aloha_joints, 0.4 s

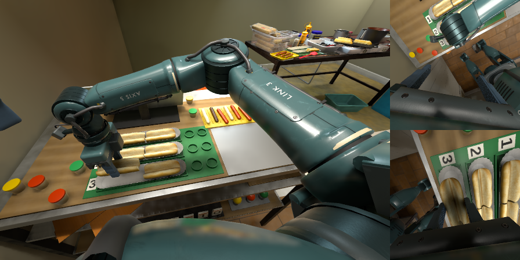R joints 97 0 -102 83 -81 80 4, 422 77 94, 0 -1 -100, 97 -23 0, 45. L joints 125 38 -82 104 -54 110 21, 350 140 374, 0 -1 -100, -80 -60 1, 110. Torso joints 404. Base. Head -24 44. Camera 104 -33 476, 66 -29 -70, -41 -91 0
[2.178, 0.665, -1.430, 1.810, -0.947, 1.911, 0.366, 1.00, 1.700, 0.001, -1.779, 1.445, -1.412, 1.395, 0.077, 0.40, 0.404, 0.000, 0.000, 0.000, -0.418, 0.769]

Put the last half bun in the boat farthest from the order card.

[2.177, 0.666, -1.430, 1.810, -0.947, 1.911, 0.365, 1.00, 1.674, -0.002, -1.797, 1.435, -1.434, 1.369, 0.072, 0.39, 0.404, 0.000, 0.000, 0.000, -0.418, 0.769]
